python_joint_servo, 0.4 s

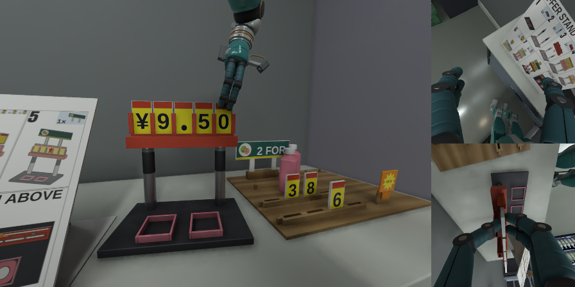R joints 145 7 118 104 65 93 -33, 416 -350 288, 13 22 -97, -78 63 4, 3, tips 0 -10 145, 12 9 146, -12 10 146. L joints 108 102 -52 122 -75 95 -19, 390 323 375, 50 1 -86, 30 -94 17, 126, tips 0 75 145, 12 -74 147, -12 -74 147. Torso joints 471. Base. Head -46 6. Camera 172 -66 226, 69 -71 -11, -72 -70 0
right.servo_j([2.530, 0.120, 2.057, 1.821, 1.138, 1.625, -0.583])
right.gripper.move(0.003)
right.move_thumb(0.000, -0.010, 0.145)
right.move_index(0.012, 0.009, 0.146)
right.move_middle(-0.012, 0.010, 0.146)
left.servo_j([1.879, 1.784, -0.899, 2.136, -1.303, 1.660, -0.338])
left.gripper.move(0.126)
left.move_thumb(0.000, 0.075, 0.145)
left.move_index(0.012, -0.074, 0.147)
left.move_middle(-0.012, -0.074, 0.147)
torso.move(0.471)
base.move(0.000, 0.000, 0.000)
head.move(-0.798, 0.106)

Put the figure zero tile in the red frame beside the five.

right.servo_j([2.548, 0.137, 2.032, 1.790, 1.108, 1.657, -0.570])
right.gripper.move(0.016)
right.move_thumb(0.000, -0.017, 0.145)
right.move_index(0.012, 0.016, 0.146)
right.move_middle(-0.012, 0.017, 0.146)
left.servo_j([1.881, 1.784, -0.898, 2.136, -1.303, 1.661, -0.338])
head.move(-0.796, 0.106)
